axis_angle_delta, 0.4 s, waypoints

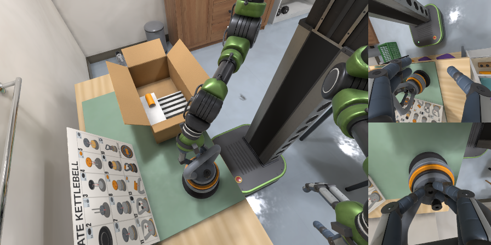R 469 114 161, -7 21 -97, -100 -6 6, 16, tips 0 -17 144, 12 14 146, -12 18 147. L 264 391 263, -15 -40 -90, 30 85 -43, 70, tips 0 44 145, 12 -43 147, -12 -43 147. Base. Camera 575 333 776, -18 -52 -83, -92 40 -5

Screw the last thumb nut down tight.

right position: 0.7 -2.2 2.3; rotation: -0.02 0.14 -0.99 0.6; gripper: 1.9; thumb: 0.0 -0.2 0.0; index: 0.0 0.2 0.0; middle: 0.0 0.2 0.0
left position: 0.0 0.0 0.0; rotation: 1.00 -0.08 -0.02 0.1; gripper: 7.0; thumb: 0.0 0.0 0.0; index: 0.0 0.0 0.0; middle: 0.0 0.0 0.0
base: 0.0 0.0 0.0
